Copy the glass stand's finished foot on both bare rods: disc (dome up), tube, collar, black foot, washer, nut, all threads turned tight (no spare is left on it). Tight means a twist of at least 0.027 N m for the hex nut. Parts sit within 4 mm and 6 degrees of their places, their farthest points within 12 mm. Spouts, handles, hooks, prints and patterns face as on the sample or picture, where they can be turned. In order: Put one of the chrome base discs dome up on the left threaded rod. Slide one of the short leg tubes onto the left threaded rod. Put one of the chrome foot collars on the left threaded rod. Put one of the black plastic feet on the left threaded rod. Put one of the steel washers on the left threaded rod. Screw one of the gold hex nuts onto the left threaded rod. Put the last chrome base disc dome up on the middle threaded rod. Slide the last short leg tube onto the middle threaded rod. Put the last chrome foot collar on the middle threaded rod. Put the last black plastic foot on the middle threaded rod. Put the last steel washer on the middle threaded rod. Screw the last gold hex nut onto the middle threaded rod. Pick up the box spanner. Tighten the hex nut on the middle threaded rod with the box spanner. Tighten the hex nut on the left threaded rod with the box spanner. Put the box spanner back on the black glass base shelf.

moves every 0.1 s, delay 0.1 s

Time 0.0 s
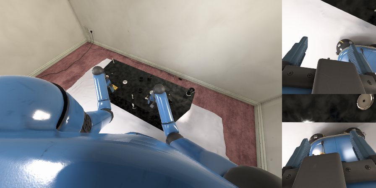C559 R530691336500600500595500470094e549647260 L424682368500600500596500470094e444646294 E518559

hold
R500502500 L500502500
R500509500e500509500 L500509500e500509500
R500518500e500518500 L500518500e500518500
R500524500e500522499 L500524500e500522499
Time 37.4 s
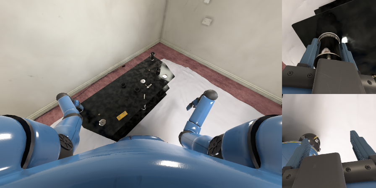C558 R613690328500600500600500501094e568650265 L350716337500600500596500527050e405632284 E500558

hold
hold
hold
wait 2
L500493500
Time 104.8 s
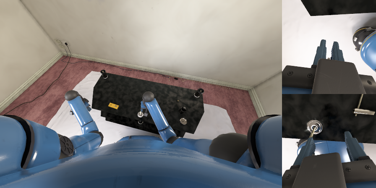C558 R515694327500600500600500503070e550652256 L388692326500600500589500454016e433650263 E500558

R552505504
R552506503
R553505503
R553505504
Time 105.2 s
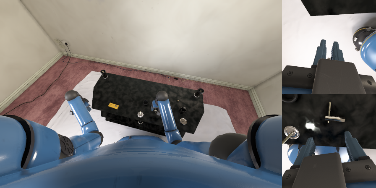C558 R538695328499600500600501503070e554653252 L388692326500600500589500454016e433650263 E500558

R552505504500501499500
R553505504
R553505503
R552506503
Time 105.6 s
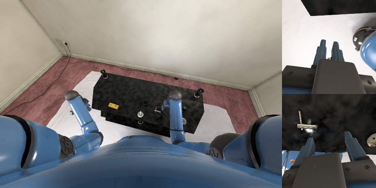C558 R561697330499600500600501502070e555653252 L388692326500600500589500454016e433650263 E500558

R552505504
R552505504
R550505503
R546504503
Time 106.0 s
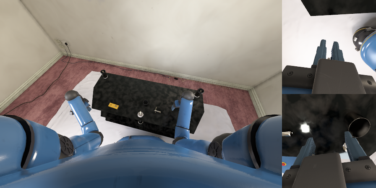C558 R583699332499600500600501502070e559652257 L388692326500600500589500454016e433650263 E500558

R535503503
R524502502
R512501500
hold
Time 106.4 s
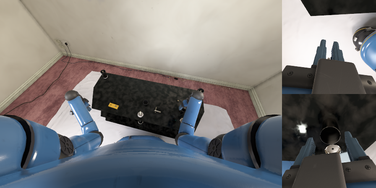C558 R599701333500600500600500502070e564651262 L388692326500600500589500454016e433650263 E500558

R500500500500500500500
hold
R500501501
R498509501
R496518502
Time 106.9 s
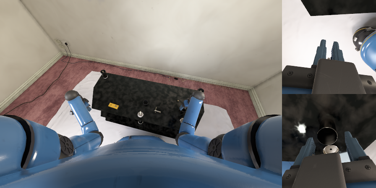C558 R600701333500600500600500502070e564651263 L388692326500600500589500454016e433650263 E500558

R497528501
R499532501
R500527500
R500517500
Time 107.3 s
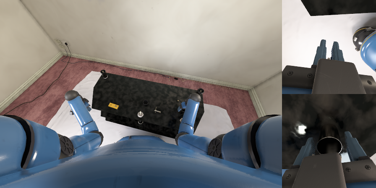C558 R599712334500600500600500502070e563651262 L388692326500600500589500454016e433650263 E500558

R500508500
hold
hold
R500499500500500500472
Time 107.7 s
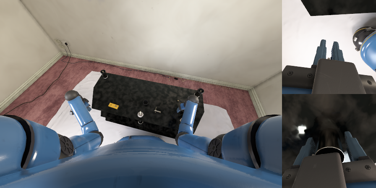C558 R599717334500600500600500502070e563651263 L388692326500600500589500454016e433650263 E500558

hold
hold
hold
hold
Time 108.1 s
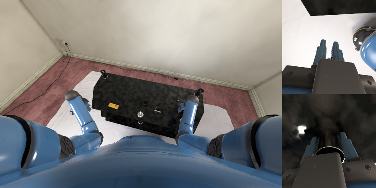C558 R599717334500600500600500502050e563651263 L388692326500600500589500454016e433650263 E500558

hold
R500500500500500500492
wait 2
R498493500
R495485500
R484480500
R471479500
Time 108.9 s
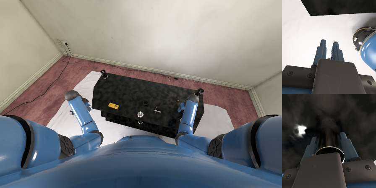C558 R597714334500600500600500502050e563651262 L388692326500600500589500454016e433650263 E500559

R459482500
R453486501
R451489500
R451491501
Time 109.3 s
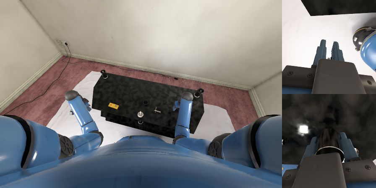C558 R581706334500600500600500502050e558652257 L388692326500600500589500454016e433650263 E500558

R450492501
R450491501
R450491500
R450491501
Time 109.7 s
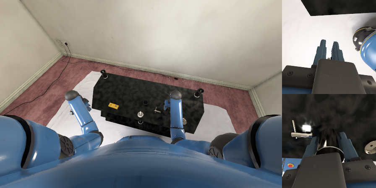C558 R559702334501600500600499502050e555653255 L388692326500600500589500454016e433650263 E500558

R450492501
R450491501
R450491501
R450491501
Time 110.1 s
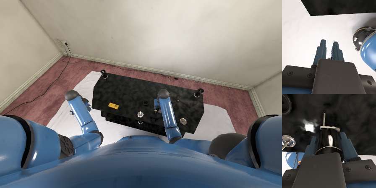C558 R537698334500600500600500502050e552652257 L388692326500600500589500454016e433650263 E500558

R450491501
R450491501
R453491502
R458492501
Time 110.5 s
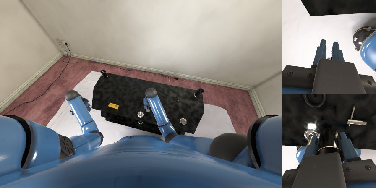C558 R514694334500600500600500502050e547651263 L388692326500600500589500454016e433650263 E500558

R468494501
R478496501
R489498500
R497499500
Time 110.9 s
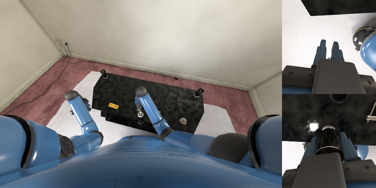C558 R500692334500600500600500502050e541649268 L388692326500600500589500454016e433650263 E500558

hold
hold
R501501492
R500504483
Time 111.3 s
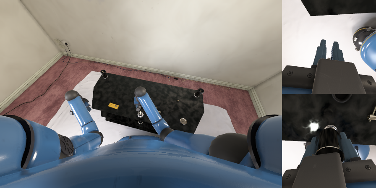C558 R499692334500600500600500502050e541649268 L388692326500600500589500454016e433650263 E500558

R500512480
R500522482
R501533489
R500539496
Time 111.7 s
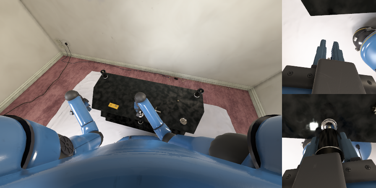C558 R499702326500600500600500502050e544651261 L388692326500600500589500454016e433650263 E500558

R500535500
R500528500
R500519500
R500511500
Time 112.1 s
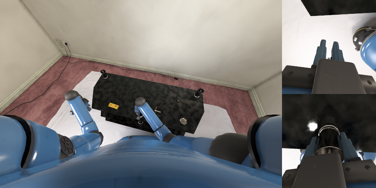C558 R499714326500600500600500502050e545651260 L388692326500600500589500454016e433650263 E500559

R500505500
hold
hold
R500500500500500500522
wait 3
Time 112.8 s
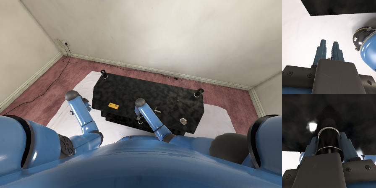C558 R499716326500600500600500502050e544651260 L388692326500600500589500454016e433650263 E500558

hold
hold
hold
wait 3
R500492500
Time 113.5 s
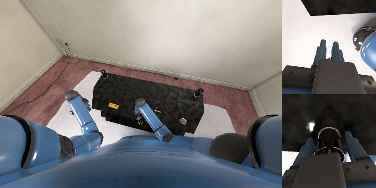C558 R499716326500600500600500502072e545651260 L388692326500600500589500454016e433650263 E500558

R500482500
R500470499
R502461499
R510458498
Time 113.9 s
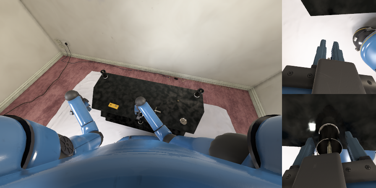C558 R499708326500600500600500502072e545651260 L388692326500600500589500454016e433650263 E500558

R520461497
R535480494
R547499492500500500508
R552508491
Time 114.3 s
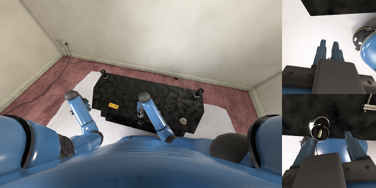C558 R508694324499600500600501502072e548652257 L388692326500600500589500454016e434650263 E500558

R552509492
R551510492
R551510491
R552510491
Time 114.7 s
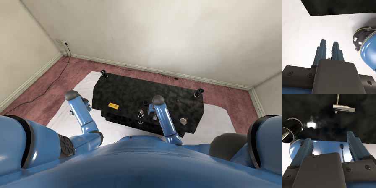C558 R531697321499600500600501502080e555653246 L388692326500600500589500454016e433650263 E500558

R552510492
R552510492
R552510492
R552510491
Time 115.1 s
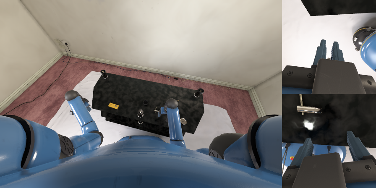C558 R554702317499600500600501502080e555653238 L388692326500600500589500454016e433650263 E500558

R552510491
R552510491
R552510492
R550509493
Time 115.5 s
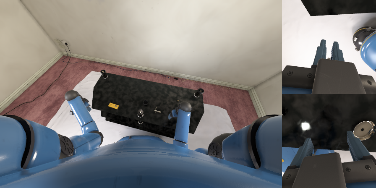C558 R576706313499600500600501502080e552653238 L388692326500600500589500454016e433650263 E500558

R545508493
R535506494
R524505496
R513502498
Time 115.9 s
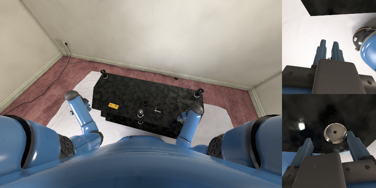C558 R595709310499600500600501502080e553653243 L388692326500600500589500454016e433650263 E500558

hold
R501500500
hold
R500501500
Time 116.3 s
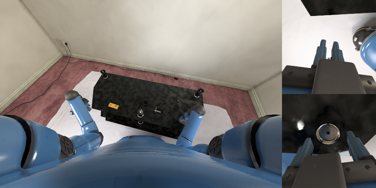C558 R599710310499600500600501502080e554653244 L388692326500600500589500454016e433650263 E500558

R499506500
R498511499
R498515499
R499518500
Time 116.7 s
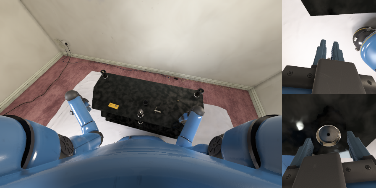C558 R598714310499600500600501502080e554653244 L388692326500600500589500454016e433650263 E500558

R499515500
R500509500
R500504500
hold
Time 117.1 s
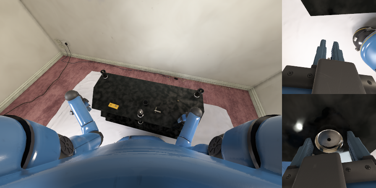C558 R598719310500600500600500502080e554653244 L388692326500600500589500454016e433650263 E500558

hold
R500500500500500500469
hold
hold
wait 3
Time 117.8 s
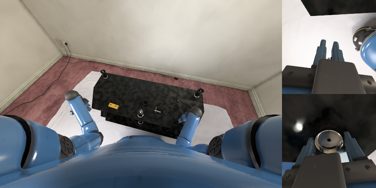C558 R598719310500600500600500502060e554653244 L388692326500600500589500454016e433650263 E500558

hold
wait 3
R498492500
R494484501
R483480505
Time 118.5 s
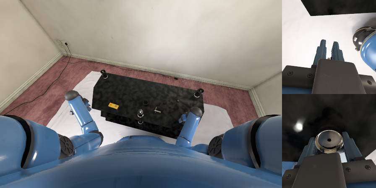C558 R597718310500600500600500502059e554653243 L388692326500600500589500454016e433650263 E500558

R471480508
R460482511
R454486512
R451490513
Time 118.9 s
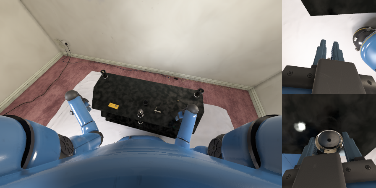C558 R585710313500600500600500502059e553653240 L388692326500600500589500454016e433650263 E500558

R451491514
R451491513
R451491513
R451492514
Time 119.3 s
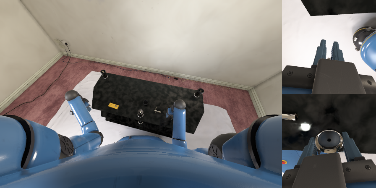C558 R564705318500600500600500502059e554653239 L388692326500600500589500454016e433650263 E500558

R451492514
R450491514
R450491514
R451491514
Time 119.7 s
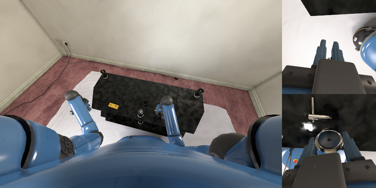C558 R542702324500600500600500502059e555653246 L388692326500600500589500454016e433650263 E500558

R451491514
R451491514
R451491514
R454492513
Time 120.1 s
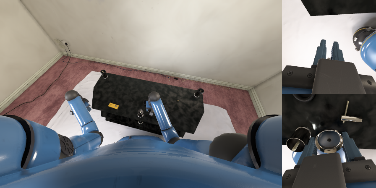C558 R520698330500600500600500502059e550652257 L388692326500600500589500454016e433650263 E500558

R458492511
R467494509
R478496506
R489497503
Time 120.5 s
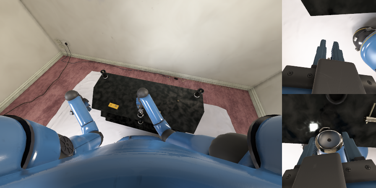C558 R501695335500600500600500502059e541649268 L388692326500600500589500454016e434650263 E500558

R497499501500500500500
hold
hold
R501500493
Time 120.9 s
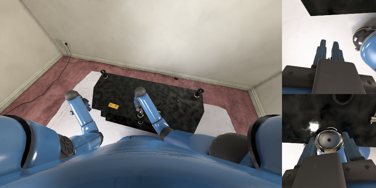C558 R499694335500600500600500502059e540649269 L388692326500600500589500454016e433650263 E500558

R501500485
R501502480
R501503479
R500506485
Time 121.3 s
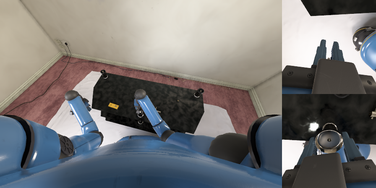C558 R499695329500600500600500502059e543651262 L388692326500600500589500454016e433650263 E500558

R500507493
R500505497
hold
hold
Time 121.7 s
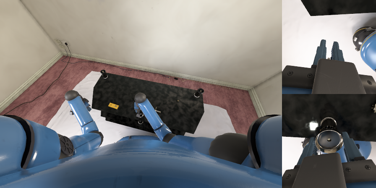C558 R499697326500600500600500502059e544651261 L388692326500600500589500454016e433650263 E500559

hold
R500501500
R500502500
R500503500
R500503500
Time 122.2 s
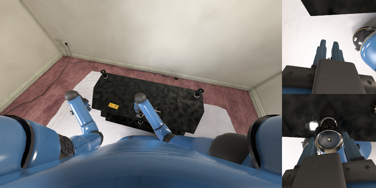C558 R499698326500600500600500502059e544651261 L388692326500600500589500454016e433650263 E500558

hold
hold
R500500500
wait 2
R500504500
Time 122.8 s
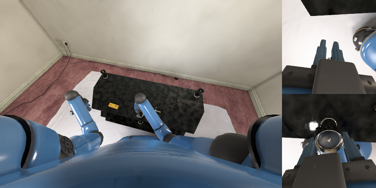C558 R499699326500600500600500502059e544651261 L388692326500600500589500454016e433650263 E500558

R500507500
R500507500
R500505500500500500516
R500503500
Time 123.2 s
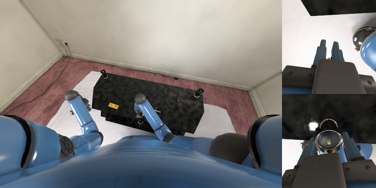C558 R499701326500600500600500502059e544651260 L388692326500600500589500454016e433650263 E500558

hold
hold
hold
hold
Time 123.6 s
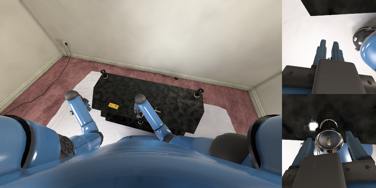C558 R499702326500600500600500502075e544651260 L388692326500600500589500454016e433650263 E500558

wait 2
R500494500
R501487502
R505484511
R510486520
